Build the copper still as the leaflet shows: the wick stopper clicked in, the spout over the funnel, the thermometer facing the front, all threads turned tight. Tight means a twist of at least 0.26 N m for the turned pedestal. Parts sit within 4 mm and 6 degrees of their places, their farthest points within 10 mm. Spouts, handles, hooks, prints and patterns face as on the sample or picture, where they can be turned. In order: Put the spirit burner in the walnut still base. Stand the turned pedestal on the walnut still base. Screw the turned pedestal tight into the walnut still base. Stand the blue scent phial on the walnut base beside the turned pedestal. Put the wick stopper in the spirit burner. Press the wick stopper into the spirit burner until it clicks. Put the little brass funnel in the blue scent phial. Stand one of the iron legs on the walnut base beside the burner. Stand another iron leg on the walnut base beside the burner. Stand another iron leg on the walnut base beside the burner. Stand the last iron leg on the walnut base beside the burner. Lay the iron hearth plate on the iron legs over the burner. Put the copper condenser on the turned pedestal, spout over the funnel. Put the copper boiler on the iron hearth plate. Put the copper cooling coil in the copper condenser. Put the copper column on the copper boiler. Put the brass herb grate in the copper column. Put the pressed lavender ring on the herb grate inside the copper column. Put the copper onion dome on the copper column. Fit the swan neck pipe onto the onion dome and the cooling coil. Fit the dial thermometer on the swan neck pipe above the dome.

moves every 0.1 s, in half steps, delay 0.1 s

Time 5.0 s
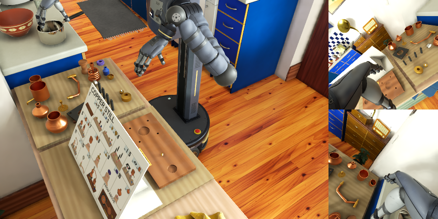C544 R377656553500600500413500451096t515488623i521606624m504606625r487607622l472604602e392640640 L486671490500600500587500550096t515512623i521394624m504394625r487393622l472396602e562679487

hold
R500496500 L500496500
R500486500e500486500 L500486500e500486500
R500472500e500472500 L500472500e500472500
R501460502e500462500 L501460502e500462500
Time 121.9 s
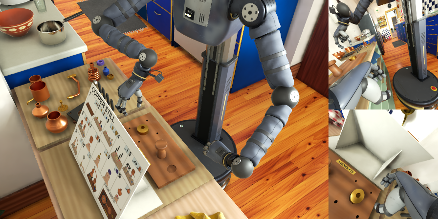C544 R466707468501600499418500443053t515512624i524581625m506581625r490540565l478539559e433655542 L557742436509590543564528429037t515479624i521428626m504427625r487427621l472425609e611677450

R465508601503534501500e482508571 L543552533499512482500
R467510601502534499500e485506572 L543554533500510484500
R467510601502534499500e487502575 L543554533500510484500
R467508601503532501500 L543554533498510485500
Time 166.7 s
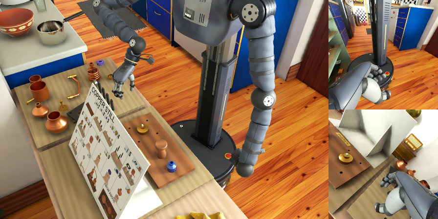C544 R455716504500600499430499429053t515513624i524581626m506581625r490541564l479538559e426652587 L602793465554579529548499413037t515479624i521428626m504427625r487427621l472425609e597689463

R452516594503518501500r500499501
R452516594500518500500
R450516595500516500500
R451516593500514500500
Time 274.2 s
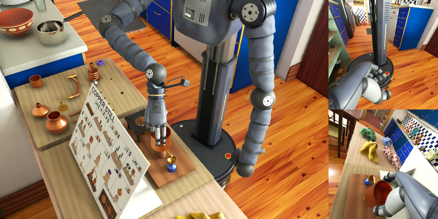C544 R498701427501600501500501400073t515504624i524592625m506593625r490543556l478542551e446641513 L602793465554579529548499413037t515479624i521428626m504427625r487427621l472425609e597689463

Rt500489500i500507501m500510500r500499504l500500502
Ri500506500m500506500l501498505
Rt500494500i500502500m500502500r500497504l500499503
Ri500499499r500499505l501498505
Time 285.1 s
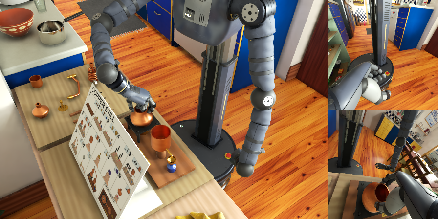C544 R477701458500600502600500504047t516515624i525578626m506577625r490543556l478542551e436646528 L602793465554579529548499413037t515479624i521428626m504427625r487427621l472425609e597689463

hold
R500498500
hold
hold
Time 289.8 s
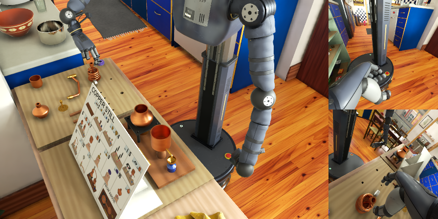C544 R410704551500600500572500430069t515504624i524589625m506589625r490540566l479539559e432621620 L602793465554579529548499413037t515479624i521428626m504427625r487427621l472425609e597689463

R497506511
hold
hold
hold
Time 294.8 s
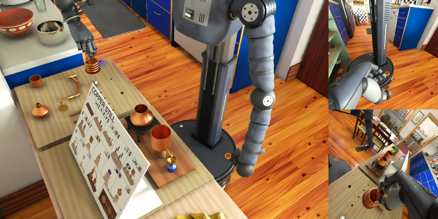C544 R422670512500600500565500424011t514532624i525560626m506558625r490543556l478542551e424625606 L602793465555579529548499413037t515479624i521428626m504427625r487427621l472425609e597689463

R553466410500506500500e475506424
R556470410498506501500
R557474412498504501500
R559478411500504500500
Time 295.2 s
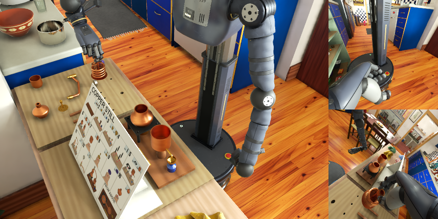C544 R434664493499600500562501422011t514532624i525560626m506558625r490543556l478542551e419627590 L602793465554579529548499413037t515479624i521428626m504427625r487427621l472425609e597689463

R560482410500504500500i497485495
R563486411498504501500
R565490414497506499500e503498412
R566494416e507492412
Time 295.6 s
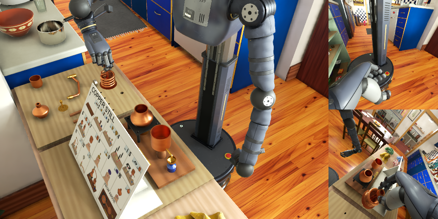C544 R447660473500600500560501420011t514532624i525560626m506558625r490543556l478542551e417629569 L602793465555579529548499413037t515479624i521428626m504427625r487427621l472425609e597689463

R567496418500504500500
R570500418498504501500
R573506419498504501500
R574510421498504501500t505523492i496485494
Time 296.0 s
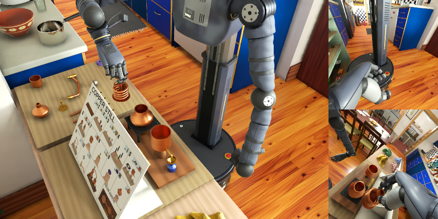C544 R462660455500600500557500418011t514532624i525560626m506558625r490543556l478542551e420628549 L602793465554579529548499413037t515479624i521428626m504427625r487427621l472425609e597689463

R575514422500504500500
R577518426500504500500
R578524432497504499500e545500427
R575530439497504499500e545502435
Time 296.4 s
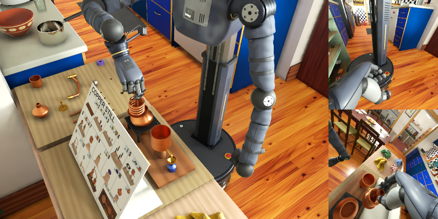C544 R479664438500600501555501416011t515532624i524560626m506557625r490543556l478542551e429629529 L602793465555579529548499413037t515479624i521428626m504427625r487427621l472425609e597689463

R568530450e546510444
R560530459500502500500
R546528472
R535524481498502501500
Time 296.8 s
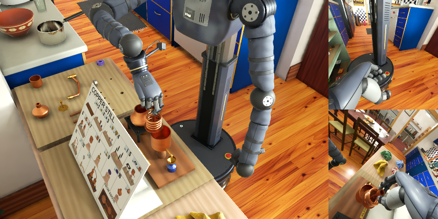C544 R493671427500600501553501415011t515532624i524560626m506557625r490543556l478542551e439630516 L602793465554579529549499413037t515479624i521428626m504427625r487427621l472425609e596689463

R518512491
R506502499
hold
hold
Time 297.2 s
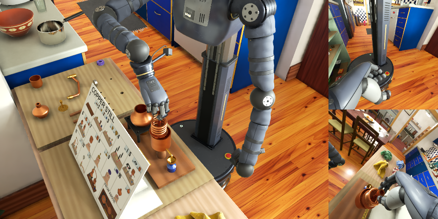C544 R497674425499600500553501415011t515532624i524560626m506557625r490543556l478542551e443632513 L602793465554579529548499413037t515479624i521428626m504427625r487427621l472425609e596689463

R500500500499500498500i497484493m499493496
R501502502502500492500
R499506503503500486500
R499506503501500490500
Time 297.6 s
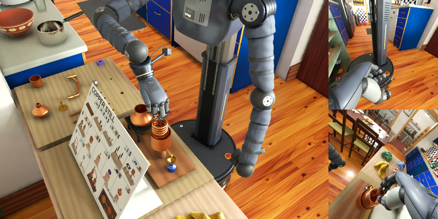C544 R497674426503600501553499415011t515532624i523560626m505557624r490543556l478542551e442633514 L602793465554579529548499413037t515479624i521428626m504427625r487427621l472425609e596689463

R498506501
R500506500m500494498
R500508500
R501510502
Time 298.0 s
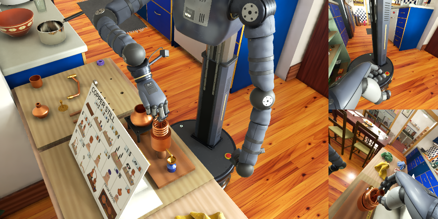C544 R497676426507600501553498415011t515532624i523560626m505557625r490543556l478542551e442635515 L602793465554579529548499413037t515479624i521428626m504427625r487427621l472425609e596689463

R498510501
R498510501
R500510500
R501510502
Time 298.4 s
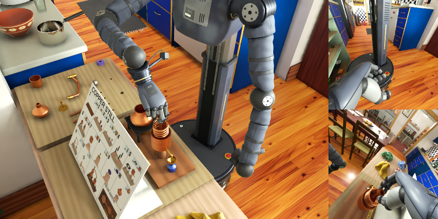C544 R497678426506600501553498415011t514532624i523560626m505557625r490543556l478542551e443637515 L602793465554579529548499413037t515479624i521428626m504427625r487427621l472425609e596689463

R501508502
R501508502
R500510500
R500510500
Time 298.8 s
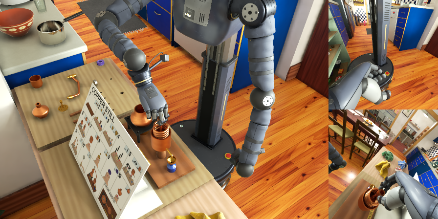C544 R497681426506600501553498415011t514532624i523560626m505557625r490543556l478542551e443638515 L602793465554579529548499413037t515479624i521428626m504427625r487427621l472425609e596689463

R500508500t503523492
R500508500
R501510502
R501510502
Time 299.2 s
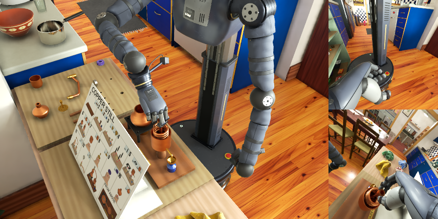C544 R497683426506600501553498415011t514532624i523560626m505557625r490543556l478542551e443639515 L602793465554579529548499413037t515479624i521428626m504427625r487427621l472425609e596689463

R500508500
R500508500
R500510500
R498510501
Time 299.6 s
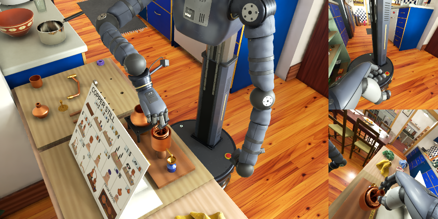C544 R497685426506600501553498415011t513532624i523560626m505557625r490543556l478542551e444640516 L602793465554579529548499413037t515479624i521428626m504427625r487427621l472425609e596689463

R498508501
R500508500
R501510502
R501510502
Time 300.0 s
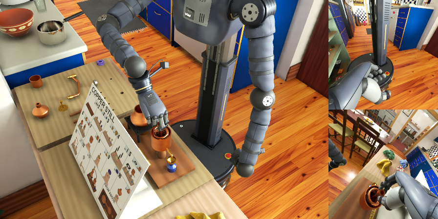C544 R497688426506600501553498415011t513532624i523560626m505557625r490543556l478542551e444642516 L602793465554579529548499413037t515479624i521428626m504427625r487427621l472425609e596689463

R500510500
R500510500
R501508502
R501508502
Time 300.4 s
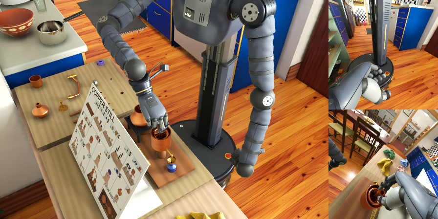C544 R497690426507600501553498415011t513532624i523560626m505557625r490543556l478542551e444643516 L602793465554579529548499413037t515479624i521428626m504427625r487427621l472425609e596689463

R500508500
hold
R498502501
R498502501502500499500
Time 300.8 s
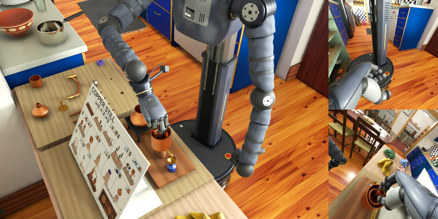C544 R497691426506600501553497415011t513532624i523560626m505557625r490543556l478542551e445644516 L602793465554579529548499413037t515479624i521428626m504427625r487427621l472425609e596689463

Rt505522492i497483493
hold
R500504500t504517494i498487495m500495498
Rt501506499i500495499m500498500
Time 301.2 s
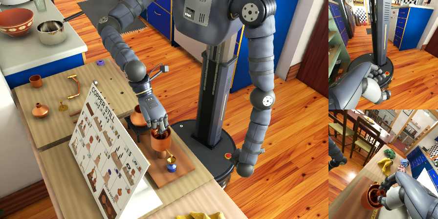C544 R497691426507600502553498415011t514532624i523560626m505557625r490543556l478542551e445644516 L602793465554579529548499413037t515479624i521428626m504427625r487427621l472425609e596689463

Rt500499500i500501500m500501500
Rt500498500i500502500m500502500
Rt500497500i500503500m500504500
Rt500496500i500504500m500505500
Rt501489500i500511500m500513500r500498504l500498503
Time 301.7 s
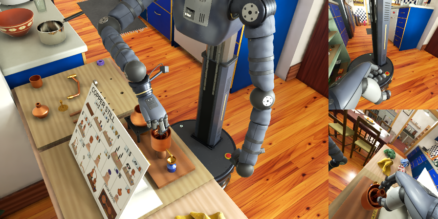C544 R497692426507600502553498415018t513529624i523563626m505560625r490543556l478542551e445644516 L602793465554579529548499413037t515479624i521428626m504427625r487427621l472425609e596689463

Rt501483500i500518500m500520500r500499503l500499503
Rt501478500i500523500m501525501r500498507l501498506
Rt501483500i500518499m501519500l501499503
Rr500500504
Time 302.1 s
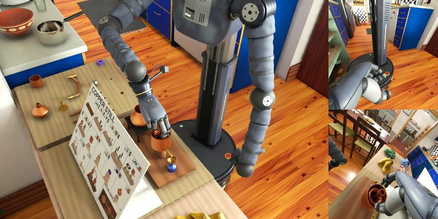C544 R497692426507600502553498415061t514509625i523585626m506585626r490541562l478540555e445644516 L602793465554579529548499413037t515479624i521428626m504427625r487427621l472425609e596689463

Rr500500502l500500502
Rr500500502
hold
R500494500r500500501l500500502
R500478500r500500501e492480498
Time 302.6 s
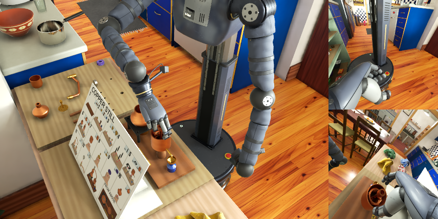C544 R497692426507600502553498415074t515502625i523591625m506591625r490540565l478540558e445644516 L602793465554579529548499413037t515479624i521428626m504427625r487427621l472425609e596689463

R498460504500502500500e487474498
R484454524500508500500
R468456545498514501500
R450462565498520501500
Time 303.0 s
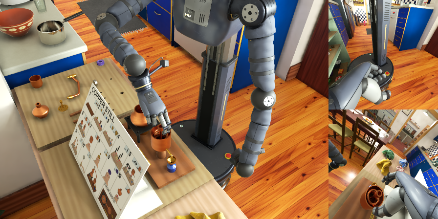C544 R497686427507600502551498414074t515502625i523591625m506591625r490540566l478540559e441640517 L602793465554579529548499413037t515479624i521428626m504427625r487427621l472425609e597689463

R439468577500524500500
R432472578503526501500
R430478577503526501500e448482588
R429482576501528502500
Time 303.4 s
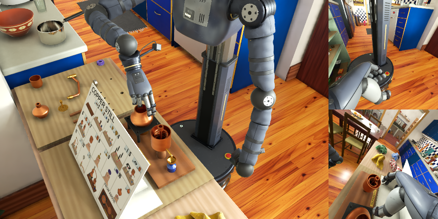C544 R483678443506600500535498406074t515502625i523591625m506591625r490540566l478540559e429637533 L602793465555579529548499413037t515479624i521428626m504427625r487427621l472425609e597689463

R427486577501528502500
R424488576501528502500
R422490572501530502500
R420494569501530502500
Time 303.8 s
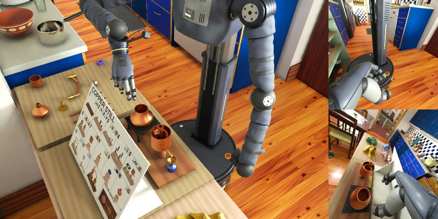C544 R467674459505600498514498401074t515502625i523591625m506591625r490540566l478540559e420634553 L602793465554579529549499413037t515479624i521428626m504427625r487427621l472425609e597689463

R419496567502530499500e489484591
R418498566503532501500e493480588
R417500564501532502500e499482584
R414504563501532502500e505482581
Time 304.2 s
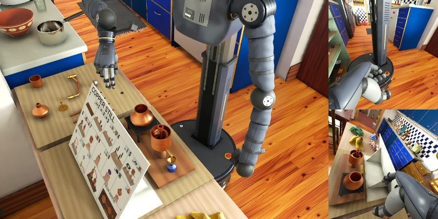C544 R449673474504600498490498400074t515502625i523591625m506591625r490540566l478540559e418631574 L602793465554579529548499413037t515479624i521428626m504427625r487427621l472425609e597689463

R413508561501532502500
R412510560501532502500
R413512557503532501500
R412516555503532501500
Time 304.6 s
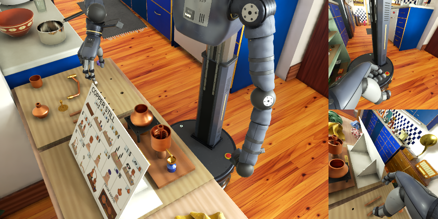C544 R430675488503600497466498406074t515502625i523591625m506591625r490540566l478540559e419628591 L602793465554579529548499413037t515479624i521428626m504427625r487427621l472425609e597689463

R412520555501530502500
R411522554501530502500
R410524552501530502500
R411528549501530502500
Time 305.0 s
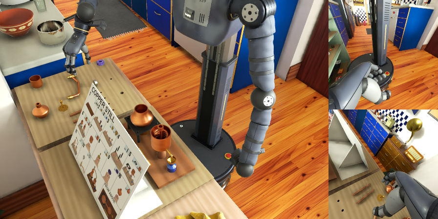C544 R411679500502600498445499416074t515502625i523591625m506591625r490540566l478540559e423626602 L602793465554579529548499413037t515479624i521428626m504427625r487427621l472425609e597689463

R411530549501530502500
R412532548500530500500
R414536547500528500500
R413540545501526502500
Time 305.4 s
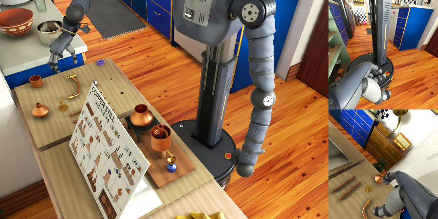C544 R391685511501600498428499431074t515502625i523591625m506591625r490540566l478540559e425626607 L602793465554579529548499413037t515479624i521428626m504427625r487427621l472425609e597689463

R413542545501526502500e497504490
R414544543501526502500e495504487 Le500500500
R415544542501526502500
R417548541501524502500
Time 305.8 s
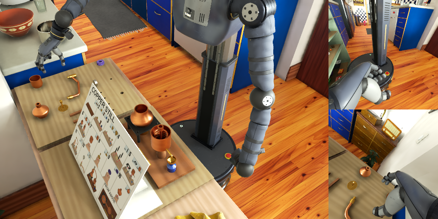C544 R372694521500600499416500446074t515502625i523591625m506591625r490540566l478540559e424627606 L602793465554579529548499413037t515479624i521428626m504427625r487427621l472425609e597689463

R418550542501524502500
R419552540501522502500
R422554537500520500500
R430550535500518500500
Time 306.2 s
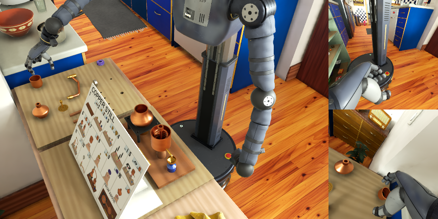C544 R354705530500600499407500462074t515502625i523591625m506591625r490540566l478540559e423632600 L602793465554579529548499413037t515479624i521428626m504427625r487427621l472425609e597689463

R440544529501514502500
R453536523501510502500
R464530517501508502500
R480516510501506502500
